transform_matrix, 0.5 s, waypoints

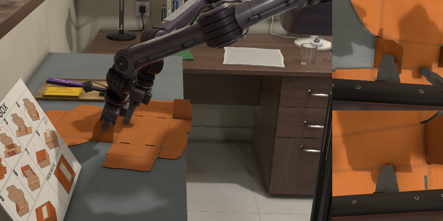R 605 12 17, 36 10 -93, -7 -99 -14, 0. L 649 149 54, 31 -37 -87, -6 -93 37, 0. Base. Camera 348 1621 739, 7 -92 -39, -100 -9 2
right matrix: 0.932 -0.072 0.355 0.605 -0.116 -0.988 0.104 0.012 0.343 -0.138 -0.929 0.017; gripper: 0.000
left matrix: 0.948 -0.061 0.313 0.649 0.063 -0.926 -0.371 0.149 0.313 0.372 -0.874 0.054; gripper: 0.000
base: 0.000 0.000 0.000

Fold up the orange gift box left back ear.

right matrix: 0.934 -0.072 0.349 0.604 -0.115 -0.988 0.104 0.011 0.338 -0.137 -0.931 0.004
left matrix: 0.948 -0.068 0.311 0.635 0.038 -0.946 -0.322 0.132 0.316 0.317 -0.894 0.039
